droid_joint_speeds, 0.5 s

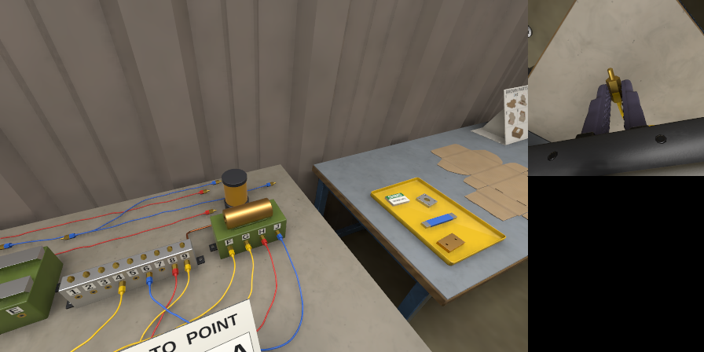R joints -111 110 114 72 -116 -75 -98, 364 612 114, -2 1 -100, 58 82 0, 15. Torso joints 675. Base. Camera 250 -32 630, 74 -30 -61, -37 -93 0

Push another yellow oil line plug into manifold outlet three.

[-0.12, -0.04, -0.29, 0.44, 0.23, -0.08, 0.29, 1.00, 0.000, 0.000, 0.000, 0.000]
